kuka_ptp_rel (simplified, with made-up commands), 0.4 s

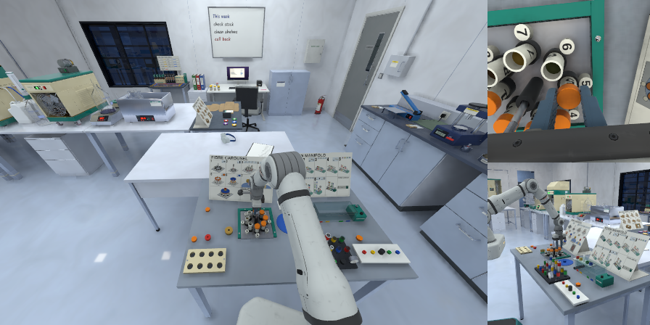R joints -27 57 87 -1 35 -80, 596 275 65, 0 0 -100, 95 31 0, 28. Torso joints 592. Base. Camera 6 174 857, 77 22 -60, 28 -96 0

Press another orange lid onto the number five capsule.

PTP_REL {A1 0.10, A2 -0.74, A3 0.45, A4 0.41, A5 0.34, A6 -0.44}
GRIP(43.0)
